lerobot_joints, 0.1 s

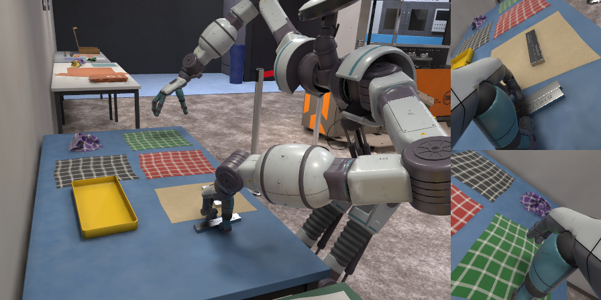R joints 34 127 -54 112 -6 10 117, 464 -691 990, 0 0 -100, 100 0 0, 119, tips 21 -14 152, 30 130 154, 6 130 155. L joints 97 64 -93 121 89 -43 -28, 543 151 849, 0 0 -100, -19 98 0, 17, tips 24 -32 133, 26 -84 135, 9 -54 93. Torso joints 454. Base. Camera 916 1081 1433, -37 -87 -33, -93 37 4
{"right_j1.pos": 33.6, "right_j2.pos": 127.5, "right_j3.pos": -53.7, "right_j4.pos": 112.0, "right_j5.pos": -5.6, "right_j6.pos": 10.2, "right_j7.pos": 116.8, "right_grip.pos": 100, "right_thumb_x.pos": 21.3, "right_thumb_y.pos": -13.6, "right_thumb_z.pos": 151.9, "right_index_x.pos": 29.9, "right_index_y.pos": 129.6, "right_index_z.pos": 153.6, "right_middle_x.pos": 5.7, "right_middle_y.pos": 130.3, "right_middle_z.pos": 154.5, "left_j1.pos": 96.6, "left_j2.pos": 63.6, "left_j3.pos": -92.6, "left_j4.pos": 121.4, "left_j5.pos": 89.1, "left_j6.pos": -43.5, "left_j7.pos": -27.8, "left_grip.pos": 14, "left_thumb_x.pos": 24.1, "left_thumb_y.pos": -32.1, "left_thumb_z.pos": 133.0, "left_index_x.pos": 25.5, "left_index_y.pos": -84.3, "left_index_z.pos": 134.6, "left_middle_x.pos": 8.7, "left_middle_y.pos": -54.1, "left_middle_z.pos": 92.9, "t1.pos": 454.0, "forward.pos": 0.0, "left.pos": 0.0, "turn_left.pos": 0.0}

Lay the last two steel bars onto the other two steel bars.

{"right_j1.pos": 33.6, "right_j2.pos": 127.5, "right_j3.pos": -53.7, "right_j4.pos": 111.9, "right_j5.pos": -5.6, "right_j6.pos": 10.2, "right_j7.pos": 116.8, "right_grip.pos": 100, "right_thumb_x.pos": 21.2, "right_thumb_y.pos": -13.5, "right_thumb_z.pos": 151.9, "right_index_x.pos": 30.0, "right_index_y.pos": 129.5, "right_index_z.pos": 153.6, "right_middle_x.pos": 5.7, "right_middle_y.pos": 130.2, "right_middle_z.pos": 154.5, "left_j1.pos": 96.5, "left_j2.pos": 63.5, "left_j3.pos": -92.7, "left_j4.pos": 121.4, "left_j5.pos": 88.8, "left_j6.pos": -43.4, "left_j7.pos": -27.7, "left_grip.pos": 12, "left_thumb_x.pos": 24.1, "left_thumb_y.pos": -36.0, "left_thumb_z.pos": 133.1, "left_index_x.pos": 25.3, "left_index_y.pos": -86.7, "left_index_z.pos": 135.4, "left_middle_x.pos": 8.7, "left_middle_y.pos": -54.1, "left_middle_z.pos": 93.0, "t1.pos": 453.9, "forward.pos": 0.0, "left.pos": 0.0, "turn_left.pos": 0.0}
